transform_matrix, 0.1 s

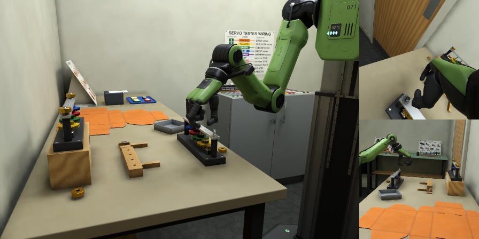R 570 -158 112, 0 0 -100, 100 -2 0, 16, tips 17 25 107, 17 69 108, 6 44 74, -10 40 66. Base. Camera 1073 334 312, -63 -74 -24, -76 64 0
matrix: 0.016 1.000 0.001 0.570 1.000 -0.016 0.001 -0.158 0.001 0.001 -1.000 0.112; gripper: 0.016; thumb: 0.017 0.025 0.107; index: 0.017 0.069 0.108; middle: 0.006 0.044 0.074; ring: -0.010 0.040 0.066
base: 0.000 0.000 0.000

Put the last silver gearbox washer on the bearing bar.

matrix: 0.050 0.999 0.001 0.623 0.999 -0.050 0.001 -0.169 0.001 0.001 -1.000 0.098; thumb: 0.017 0.024 0.107; middle: 0.007 0.044 0.074
